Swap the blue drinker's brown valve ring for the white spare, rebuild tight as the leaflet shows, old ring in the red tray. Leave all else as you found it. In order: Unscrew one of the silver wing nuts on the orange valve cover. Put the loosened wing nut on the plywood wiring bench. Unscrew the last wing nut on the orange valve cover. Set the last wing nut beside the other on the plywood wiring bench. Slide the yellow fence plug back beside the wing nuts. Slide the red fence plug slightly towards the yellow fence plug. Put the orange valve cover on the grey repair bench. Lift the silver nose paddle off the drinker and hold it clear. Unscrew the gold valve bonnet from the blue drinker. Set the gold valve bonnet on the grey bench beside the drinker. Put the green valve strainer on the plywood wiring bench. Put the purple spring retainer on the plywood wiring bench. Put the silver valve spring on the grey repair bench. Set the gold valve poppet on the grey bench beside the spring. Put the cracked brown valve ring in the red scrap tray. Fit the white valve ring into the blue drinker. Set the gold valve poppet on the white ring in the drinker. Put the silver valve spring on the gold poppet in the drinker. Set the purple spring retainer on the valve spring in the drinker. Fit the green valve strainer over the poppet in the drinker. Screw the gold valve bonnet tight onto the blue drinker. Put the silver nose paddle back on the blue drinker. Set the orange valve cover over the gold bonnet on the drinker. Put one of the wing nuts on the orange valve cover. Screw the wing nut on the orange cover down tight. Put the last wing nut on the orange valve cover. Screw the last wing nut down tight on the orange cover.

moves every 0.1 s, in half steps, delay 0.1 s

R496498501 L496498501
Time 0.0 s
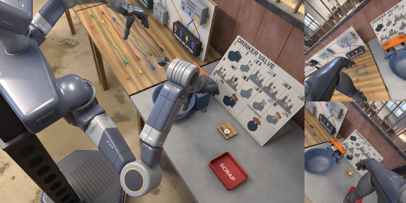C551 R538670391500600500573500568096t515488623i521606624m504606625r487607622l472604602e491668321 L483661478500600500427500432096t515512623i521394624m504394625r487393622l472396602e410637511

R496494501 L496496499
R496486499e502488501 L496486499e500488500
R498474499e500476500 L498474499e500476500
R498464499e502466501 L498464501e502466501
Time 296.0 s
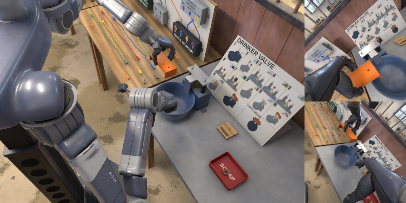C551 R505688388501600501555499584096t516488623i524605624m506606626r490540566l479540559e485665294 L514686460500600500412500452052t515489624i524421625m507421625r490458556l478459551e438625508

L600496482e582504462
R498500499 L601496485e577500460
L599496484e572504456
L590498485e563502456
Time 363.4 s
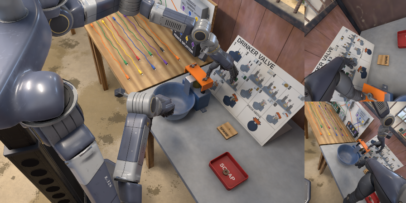C551 R504689386500600500553500585096t516488623i524605624m506606626r490540566l479540559e482665290 L572697443500600500404500529084t514503624i524403626m506404625r490460566l479461560e478628481

L483496504
L482492501t504498501
L487482501t503500501
L488472502t501502500
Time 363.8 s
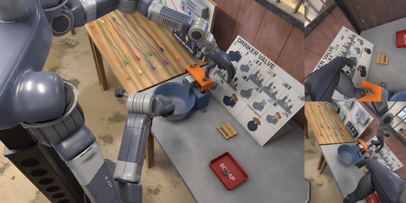C551 R504689385500600500553500585096t516488623i524605624m506606626r490540566l479540559e481665290 L570696444500600500404500529079t518497625i524403626m506404625r490460566l479461560e475628484

L475460509500496500500t497505499
L456454519500494500500e470460537
L430460530500492500500t497504499e451456552
L410466537500488500500e432462561
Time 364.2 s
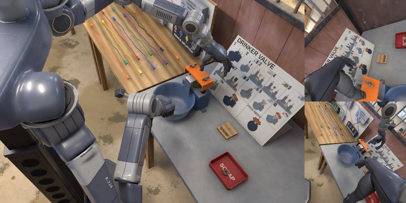C551 R504689385500600500553500585096t516488623i524605624m506606626r490540566l479540559e481665290 L563688447500600500403500526083t516502625i524403626m506404625r490460566l479461560e471622490

L400470539500486500500e426464556
L399472541499486502500e422462548
L402474540499488502500e418466542
L402474540499488502500e412470538
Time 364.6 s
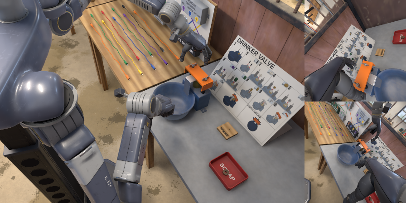C551 R503689386500600500553500585096t516488623i524605624m506606626r490540566l479540559e482665290 L541681456501600500401501516084t515503624i524403626m506404625r490460566l479461560e454613502

L402472540499486502500e405470533
L404472539500488500500e404472524
L415474535500490500500e412474514
L429480527499490502500
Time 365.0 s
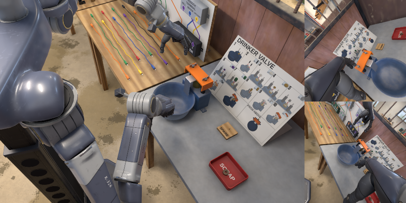C551 R504689386500600500553500585096t516488623i524605624m506606626r490540566l479540559e481665290 L520676465501600500400501506084t515503624i524403626m506404625r490460566l479461560e433606509

L459488516
L488496504
hold
hold
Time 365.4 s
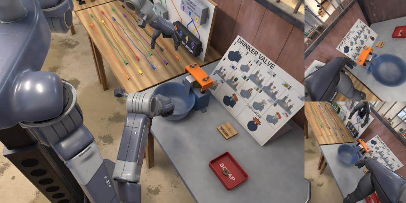C551 R503689386500600500553500585096t516488623i524605624m506606626r490540566l479540559e482665290 L513674467500600500400500503084t515503624i524403626m506404625r490460566l479461560e422603510

hold
hold
L494496498
hold
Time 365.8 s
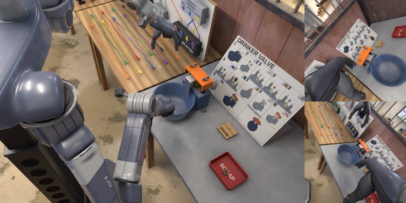C551 R504689386500600500553500585096t516488623i524605624m506606626r490540566l479540559e482665290 L513674467500600500400500503084t515503624i524403626m506404625r490460566l479461560e423603510

hold
hold
hold
hold
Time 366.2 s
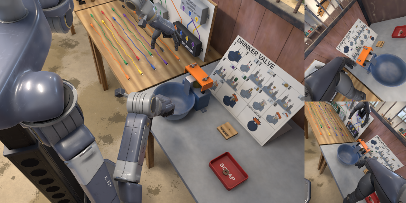C551 R504689386500600500553500585096t516488623i524605624m506606626r490540566l479540559e482665290 L513673467500600500400500503084t515503624i524403626m506404625r490460566l479461560e422603510

hold
hold
hold
hold
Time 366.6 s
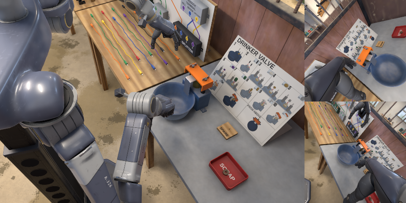C551 R504689386500600500553500585096t516488623i524605624m506606626r490540566l479540559e482665290 L513673467500600500400500503084t515503624i524403626m506404625r490460566l479461560e422603510

done
